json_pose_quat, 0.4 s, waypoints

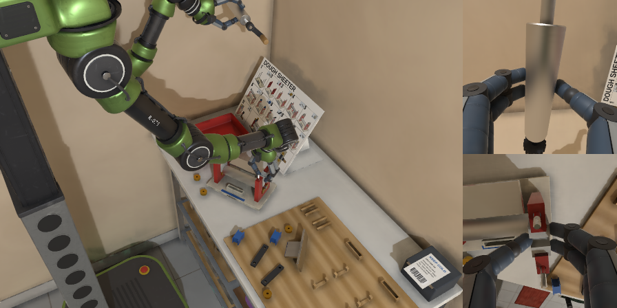R 575 -168 115, 2 -3 -100, 42 -91 3, 18, tips 0 -18 144, 12 17 146, -12 17 146. L 658 121 590, 95 -25 -17, -17 4 -98, 29, tips 0 24 144, 12 -22 146, -12 -22 146. Base. Camera -94 -996 1223, 39 61 -69, 84 -55 0
{"right": {"position": [0.575, -0.168, 0.115], "rotation": [0.017, 0.977, 0.213, 0.004], "gripper": 0.018, "thumb": [0.000, -0.018, 0.144], "index": [0.012, 0.017, 0.146], "middle": [-0.012, 0.017, 0.146]}, "left": {"position": [0.658, 0.121, 0.590], "rotation": [0.392, -0.467, 0.607, -0.509], "gripper": 0.029, "thumb": [0.000, 0.024, 0.144], "index": [0.012, -0.022, 0.146], "middle": [-0.012, -0.022, 0.146]}, "base": [0.000, 0.000, 0.000]}

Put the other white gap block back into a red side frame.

{"right": {"position": [0.575, -0.168, 0.093], "rotation": [0.016, 0.976, 0.218, 0.004], "gripper": 0.020, "thumb": [0.000, -0.019, 0.144], "index": [0.012, 0.019, 0.146], "middle": [-0.012, 0.019, 0.146]}, "left": {"position": [0.635, 0.081, 0.531], "rotation": [0.390, -0.531, 0.606, -0.446], "gripper": 0.014, "thumb": [0.000, -0.006, 0.131], "index": [0.012, 0.002, 0.136], "middle": [-0.012, 0.003, 0.136]}}
